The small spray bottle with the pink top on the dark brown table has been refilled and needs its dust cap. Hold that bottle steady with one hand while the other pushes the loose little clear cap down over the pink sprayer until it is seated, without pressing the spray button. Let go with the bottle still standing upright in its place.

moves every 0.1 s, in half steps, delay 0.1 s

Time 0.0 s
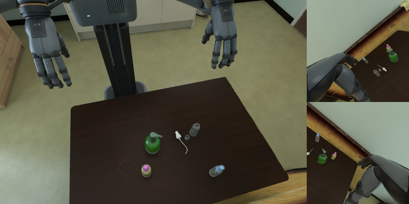C558 R433594337501600500522500402096t517487622i529606624m506607625r482607621e344575375 L548597361500600500478500598096t517513622i529394623m506393625r482393621e566604453

hold
Lm500502500
Lm500519499r501511501
Lm500544486r504542495
Li500501500m500556464r505563468
Lm500543457r504553450
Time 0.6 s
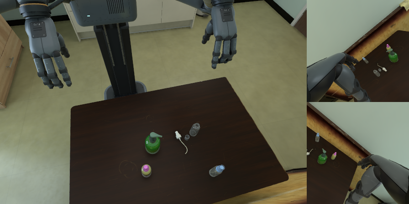C558 R433594337501600500522500402096t517487622i529606624m506607625r482607621e344575375 L548597361500600500478500597086t517513622i529394623m506425618r485421620e566604453

Lm500520468r501526456
hold
Lm500502494r500501493
Lm500500495r500499495
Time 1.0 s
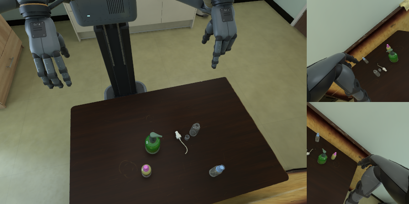C558 R433594337501600500522500402096t517487622i529606624m506607625r482607621e345575375 L548597361500600500478500597071t517513622i529395624m506456579r487461571e566604453

hold
Rr501490501 Lr500499497
Rr504458495
Rr505437468
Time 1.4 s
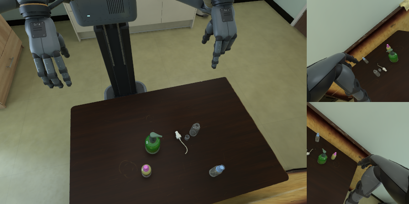C558 R433594337501600500522500402096t517487622i529606624m506607625r483601622e344575375 L548597361500600500478500597071t517513622i529395624m506456575r487460567e566604453

Rr504447448
Rr501475453
hold
hold
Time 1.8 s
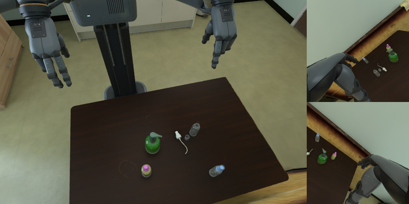C558 R433594337501600500522500402096t517487622i529606624m506607625r487540571e344575375 L548597361500600500478500597071t517513622i529395624m506456575r487460567e566604453

R502502498r500500497 Li500501501
R509510489501502494500t500506502i499494501m500494500 L497510492500500496500t500494502i499511502
R520518476501504486500t500511502i499489501m500488500 L494520479501498490500t500489502i498517502
R534534457502506476500t500512502i499489501m500488500 L491534467501496484500t500488501
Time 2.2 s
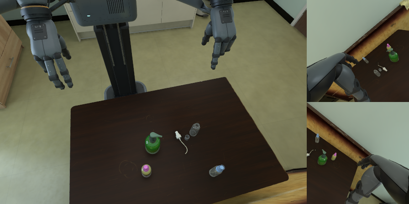C558 R435595335504600500521499402096t517490623i529602625m506604625r487540567e345576375 L548598360502600500478500597065t517510623i528401625m506456575r487460567e566603453

R546546442501510468500t500511500m500489500 L488544457500496478500t500488500i499510499
R552552435501510464500t500503500i500495500m500495500 L487550451500496476500t500490499i499509499
R554550435501510464500t500502500i500496500m500496500 L487548451500494476500t500488500i499510500
R554552437501512464500t500503500i500499500 L486550453500494476500t500487500i499512500
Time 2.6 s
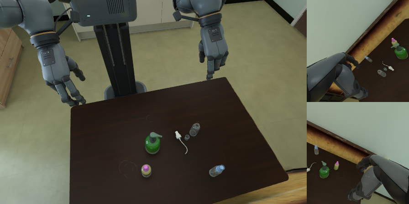C558 R445604323526597501514497401074t517501624i528592625m506592625r487540567e347584373 L546607350518598502475503597042t517495623i527417625m506456575r487460567e566600448

R552552439501512464500t500516500i500495500m500493499r500501498 L486550453502496476500t500488500i499510500
R552552439499510464500t500502500i500499500m500499500r500501500 L486550453502496476500t500490500i500505500
R554552437499510464500t500509500i499493500m500495500r500500499 L484550452500496476500t500502500
R554554437501510464500t500493500i500501500m500503501r500500501e540562498 L484552452500496476500t500495499i499510498m500500499r500500499
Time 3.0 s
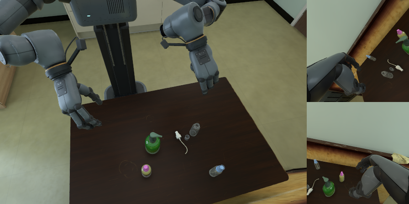C558 R457615309550587499505496400063t517509624i527589625m506588624r487541566e353595372 L543618340536593504472507596024t517482624i526427625m506456575r487460567e564601438

R554554437501512464500t500495499 L486552453500496476500t500501500i500502500m500500501r500499500
R554552439501512464500r500500501 L488550453500496476500t500496500m500500501r500500501
R556552439499512464500 L488550453500496476500t500492499i499505499m500500499r500500499
R556554439499512464500t500499500 L486550453500496476500t501479496i498518494m500500497r500500497
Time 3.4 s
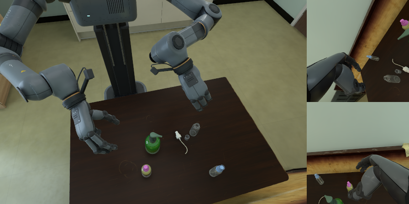C558 R469626295570571495496497400069t517504623i527589625m506590625r487541566e362607371 L541629330552585506470511595021t517481623i526430625m506456575r487460567e558605427

R554554441501510464500 L486550453500496476500t500499500i500499500m500500499r500500499
R545544450501508470500 L490542461502496480500i501491502m500500501r500500501
R534532463500508478500 L492530473501498486500
R520516482499506488500 L495514487
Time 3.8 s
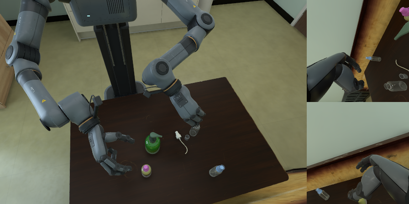C558 R480636283584553491489500401070t517503624i527589625m506590625r487541567e375615371 L539638320565575510469515594015t517476623i525432625m506456574r487460566e550609416

R507504495 L498504498498500498500
hold
hold
R500500500 L500500500
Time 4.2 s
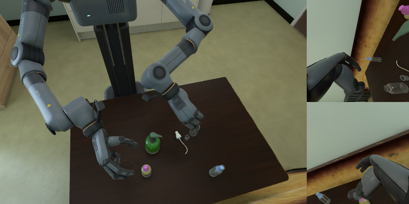C558 R482637282586550489487500401070t517503624i527589625m506590625r487541567e379617371 L538639319567574509469516594019t517478623i526429625m506456575r487460566e548610414

R500506500e502512502 L500508500e502502498
R500516500e502522502 L500518500e502514498
R500530500e500532500 L500530502e500530500
R500540500e500538500 L500540500e500540500
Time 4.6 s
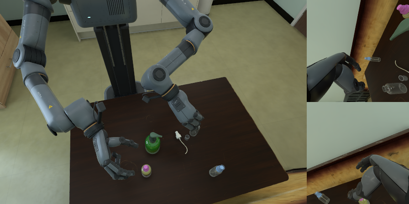C558 R482640282586550489487500401070t517503624i527589625m506590625r487541567e379619371 L538642319566574509469516594019t517478623i526429625m506456575r487460566e548611414

R500552500e500544502 L500550500e498544500
R500550500e502544502 L500550500e498544500
R500544500e500542500 L500544500e500542500
R500540500e500542500 L500540500e500542500
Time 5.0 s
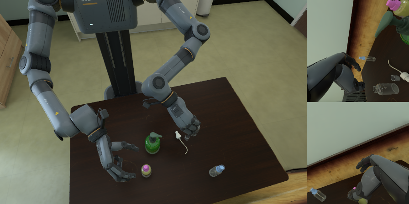C558 R482651282586550489487500401070t517503624i527589625m506590625r487541567e379628372 L538653319566574509469516594019t517478623i526429625m506456575r487460566e548620414

R498540500e500542500 L500540500e500542500
R500542500e500542500 L500540500e500540500
R500542500e500540500 L500540500e500540500
R500538500e500540500 L500538502e500540500
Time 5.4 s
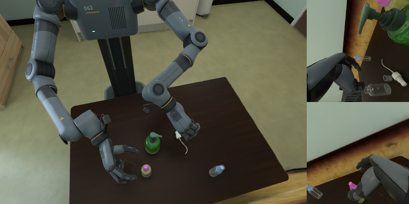C558 R482660282586550489487500401070t517503624i527589625m506590625r487541567e379637372 L539662319566574509469516594019t517478623i526429625m506456575r487460566e548629414

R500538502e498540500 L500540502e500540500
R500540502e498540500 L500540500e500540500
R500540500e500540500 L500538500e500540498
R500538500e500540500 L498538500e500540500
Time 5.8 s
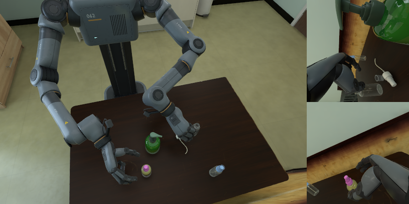C558 R482668282586550489487500401070t517503624i527589625m506590625r487541567e379646372 L539670319566574509469516594019t517478623i526429625m506456575r487460566e548638414

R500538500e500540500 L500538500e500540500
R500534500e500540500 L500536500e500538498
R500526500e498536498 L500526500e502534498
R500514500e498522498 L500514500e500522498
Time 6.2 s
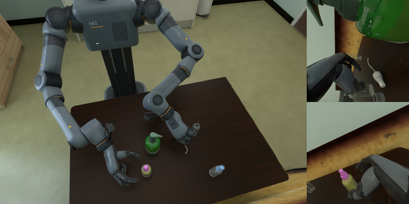C558 R482676282586550489487500401070t517503624i527589625m506590625r487541567e379655372 L538678319566574509469516594019t517478623i526429625m506456575r487460566e548646414

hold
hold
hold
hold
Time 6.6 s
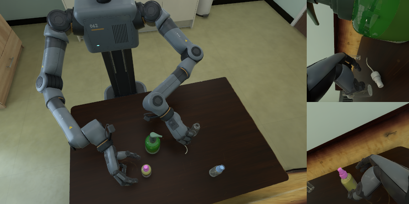C558 R482677282586550489487500401070t517503624i527589625m506590625r487541567e379657371 L539679319566574509469516594019t517478623i526429625m506456575r487460566e548649414

L500500502
L497492514499496506500
L496482526497494512500
L494474540496490520500
